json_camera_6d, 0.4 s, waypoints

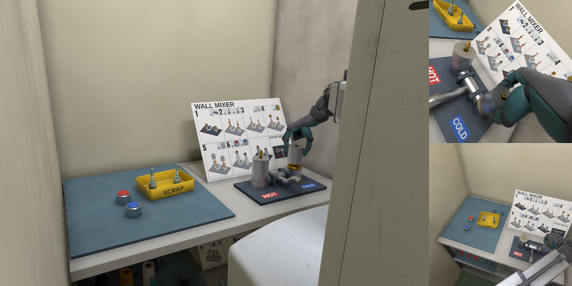R 287 25 1045, -2 96 28, -78 -19 60, 48, tips 15 16 122, 24 79 123, 6 80 123, -8 29 64, -17 31 57. Base. Camera 433, 2 -96 -28
{"arm": {"position": [0.287, 0.025, 1.045], "rotation": [-0.624, 0.207, -0.753, -0.781, -0.186, 0.596], "gripper": 0.048, "thumb": [0.015, 0.016, 0.122], "index": [0.024, 0.079, 0.123], "middle": [0.006, 0.080, 0.123], "ring": [-0.008, 0.029, 0.064], "little": [-0.017, 0.031, 0.057]}, "base": [0.000, 0.000, 0.000]}

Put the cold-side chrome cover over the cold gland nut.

{"arm": {"position": [0.286, 0.042, 1.050], "rotation": [-0.625, 0.209, -0.752, -0.781, -0.186, 0.597], "gripper": 0.034, "thumb": [0.016, 0.030, 0.119], "index": [0.023, 0.074, 0.122], "middle": [0.006, 0.071, 0.122], "ring": [-0.008, 0.029, 0.062], "little": [-0.017, 0.031, 0.057]}, "base": [0.000, 0.000, 0.000]}
